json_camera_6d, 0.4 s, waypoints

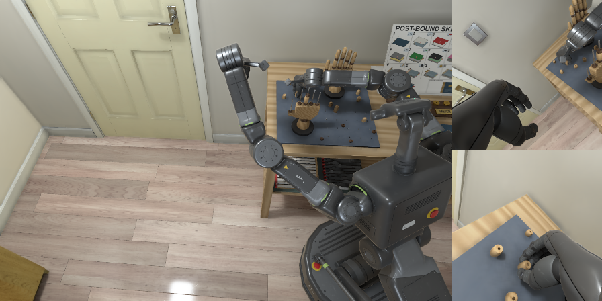R 340 -271 1508, 4 56 83, -13 -82 56, 8, tips 15 36 125, 22 59 127, 4 59 127, -12 70 122, -28 71 109. L 62 -245 1148, 4 56 83, -26 80 -53, 28, tips 15 -25 124, 21 -68 125, 4 -69 125, -12 -70 122, -28 -72 109. Base. Camera 1917, -4 -56 -83
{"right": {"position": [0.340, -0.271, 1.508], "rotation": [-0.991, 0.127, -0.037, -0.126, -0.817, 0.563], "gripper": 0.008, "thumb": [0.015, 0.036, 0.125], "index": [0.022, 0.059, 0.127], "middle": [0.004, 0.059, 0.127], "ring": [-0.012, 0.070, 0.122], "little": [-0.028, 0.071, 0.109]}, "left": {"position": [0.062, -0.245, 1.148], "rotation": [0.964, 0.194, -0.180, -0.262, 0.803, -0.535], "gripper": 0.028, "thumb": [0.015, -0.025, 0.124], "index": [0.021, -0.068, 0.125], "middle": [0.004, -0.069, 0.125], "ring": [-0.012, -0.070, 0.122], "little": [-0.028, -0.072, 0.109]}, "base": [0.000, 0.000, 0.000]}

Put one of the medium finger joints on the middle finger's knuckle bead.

{"right": {"position": [0.339, -0.275, 1.502], "rotation": [-0.991, 0.127, -0.037, -0.126, -0.817, 0.563], "gripper": 0.000, "thumb": [0.015, 0.049, 0.121], "index": [0.021, 0.054, 0.125], "middle": [0.004, 0.053, 0.125], "ring": [-0.012, 0.070, 0.122], "little": [-0.028, 0.071, 0.109]}, "left": {"position": [0.062, -0.245, 1.148], "rotation": [0.965, 0.193, -0.177, -0.259, 0.808, -0.529], "gripper": 0.028, "thumb": [0.015, -0.025, 0.124], "index": [0.021, -0.068, 0.125], "middle": [0.004, -0.069, 0.125], "ring": [-0.012, -0.070, 0.122], "little": [-0.027, -0.072, 0.109]}, "base": [0.000, 0.000, 0.000]}
